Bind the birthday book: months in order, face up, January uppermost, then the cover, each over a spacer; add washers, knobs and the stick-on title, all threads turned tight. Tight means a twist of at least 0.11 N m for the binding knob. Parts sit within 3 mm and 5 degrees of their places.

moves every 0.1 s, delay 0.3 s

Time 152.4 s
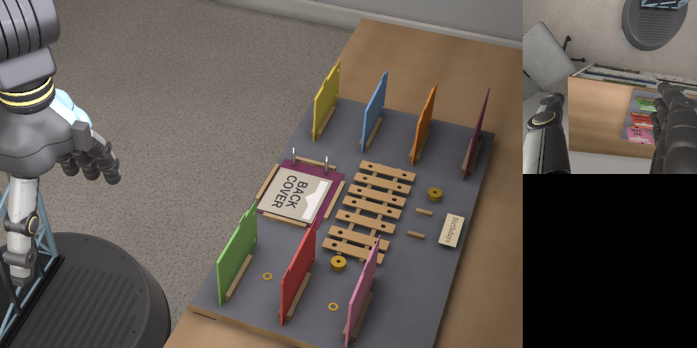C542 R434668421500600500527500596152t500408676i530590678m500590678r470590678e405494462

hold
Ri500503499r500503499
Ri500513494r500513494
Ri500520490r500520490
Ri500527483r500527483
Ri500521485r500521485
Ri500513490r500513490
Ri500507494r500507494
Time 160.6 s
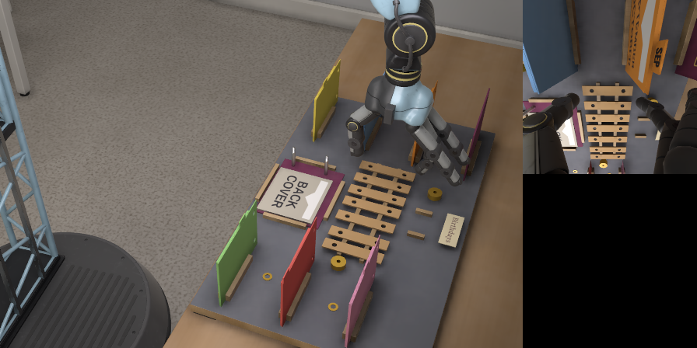C542 R554732523500600500591500459098t500436676i530625657m500557678r470625657e494564531

Rt500499500i500500501m500499500r500500501
Rt500505500m500501500
R500503500t500506500i500503497r500503497
R499510500t500503500i500500501m500497500r500500501
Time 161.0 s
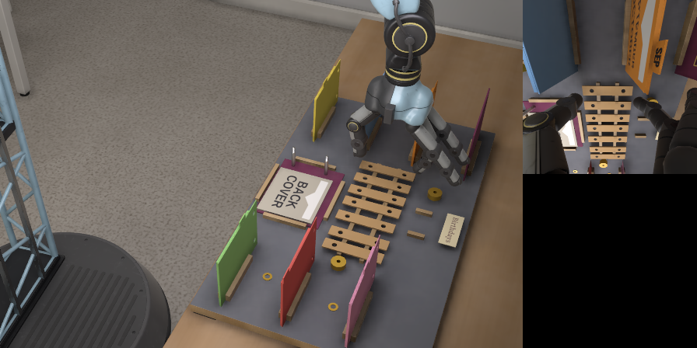C542 R554732523500600500591500459089t500439676i530623658m500551678r470623658e494564531

R499514500i500501499m500501500r500501499
R500513500500500499500t500501500m500499500
R501508500t500502500m500502500
hold
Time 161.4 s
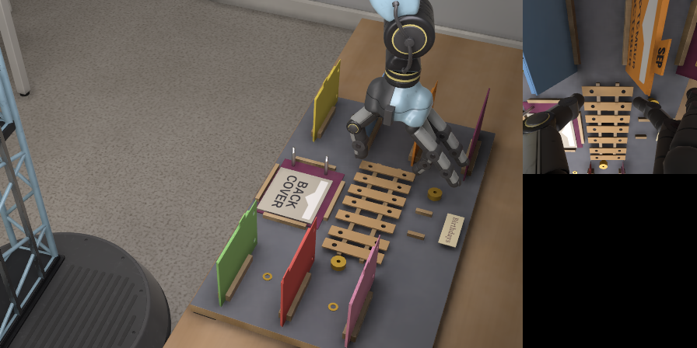C542 R554734523500600500591500459085t500443676i530624657m500551678r470624657e494565531

hold
Rt500502500m500498500
Rt500505500m500495500
hold
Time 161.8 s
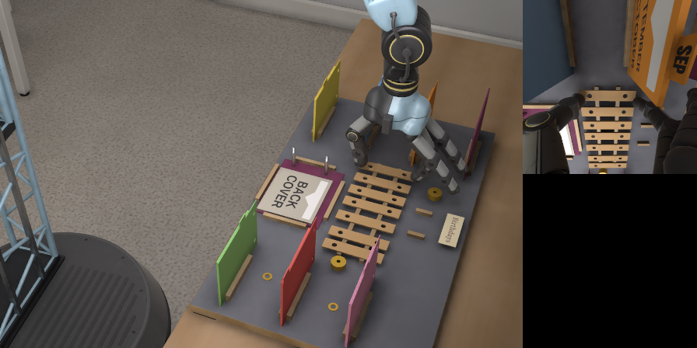C542 R554738523501600500591499459084t500444676i530624657m500551678r470624657e495569531

Rt500505500m500495498
Rt500505498m500495495
Rt500502499m500498500
Rt500503500i500497503m500493501r500497503
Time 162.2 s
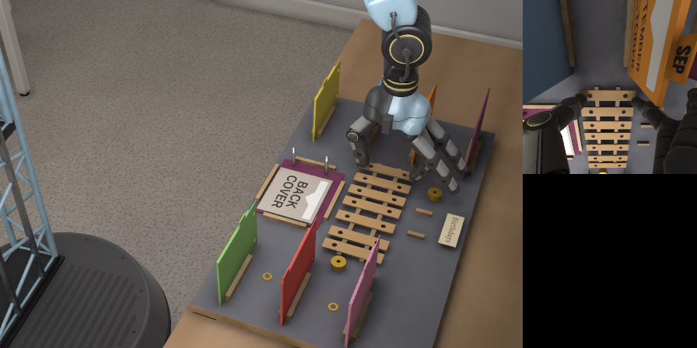C542 R554738523501600500591499459077t500448676i530625657m500548678r470625657e495569531

Ri500495504r500495504
Rt500505501i500493506m500491497r500493506
Ri500493506r500493506
Rt500506500i500494505m500493497r500494505
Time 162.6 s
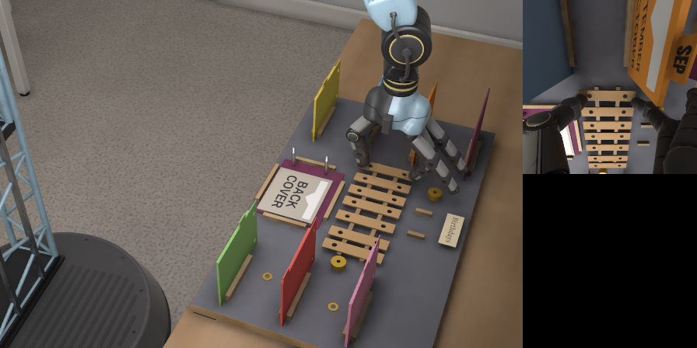C542 R554738523501600500591499459076t500448675i530623658m500547677r470623658e495569531

Ri500493505r500493505
hold
hold
R499491500
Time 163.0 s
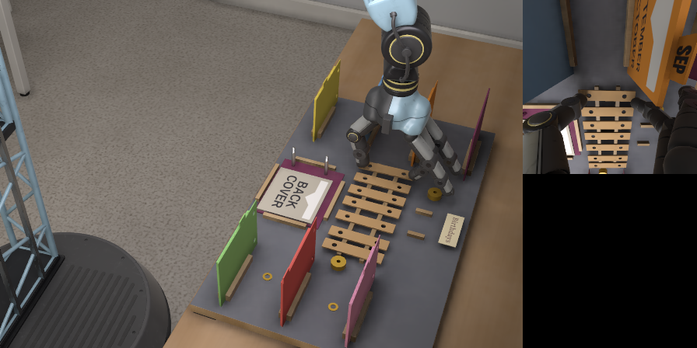C542 R554738523501600500591499459076t500448676i530615665m500547675r470615665e495569531

R496483501
R485478501500499500500
R472480502
R460481503500499500500
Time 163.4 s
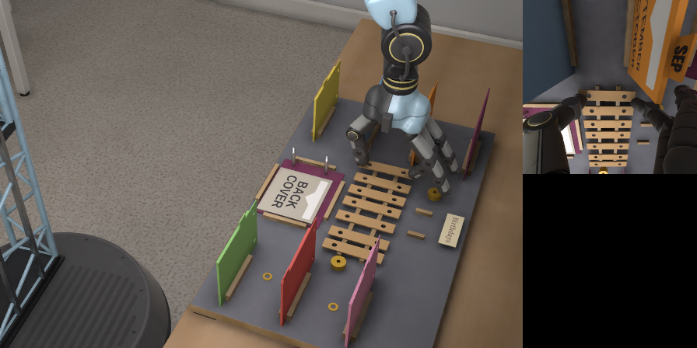C542 R554737524501600500591499459076t500448676i530611667m500547675r470611667e494568531

R453481504500499501500
R450482504500498501500
R451484503500498501500
R455491503
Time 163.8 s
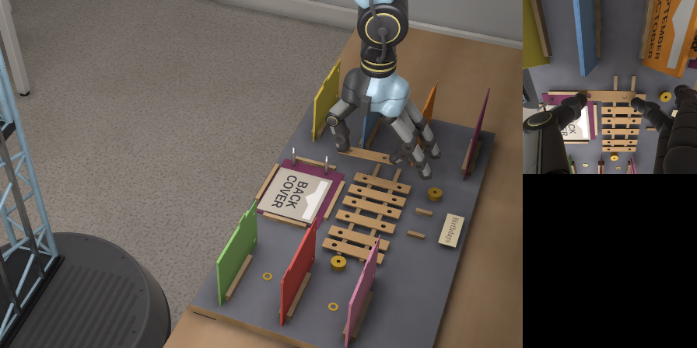C542 R544729524501600499592498460076t500448676i530611667m500547675r470611667e492555531

R462498503500499501500
R475507502
R487511501
R495510500
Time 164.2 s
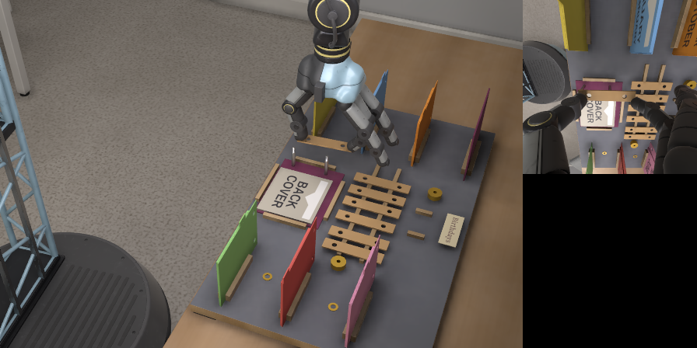C542 R522722526501600499593498462076t500448676i530611667m500547675r470611667e489543530

hold
hold
hold
R501501500499500501500
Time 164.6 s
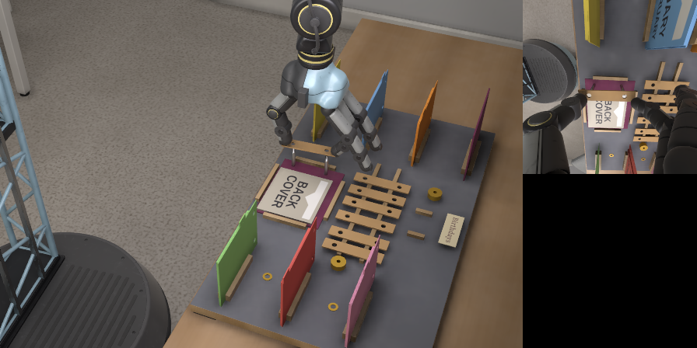C542 R517726526501600499593499463076t500448676i530611667m500547675r470611667e489544530

R501502501499501501500
R501502501498502501500
R501502501498502501500
R501504501
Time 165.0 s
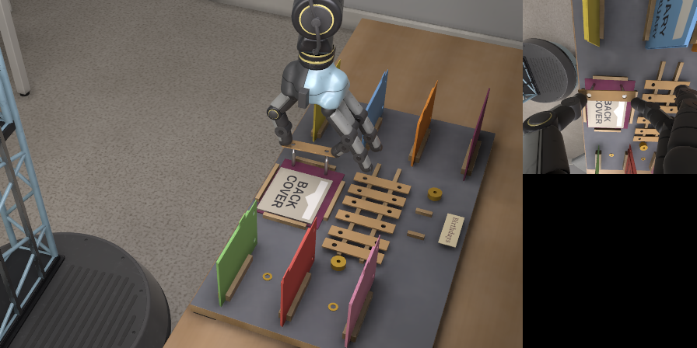C542 R518726526500600498593499463076t500448676i530611667m500547675r470611667e489544531

R500507500499500501500
R499511499
R500514499
R500517500
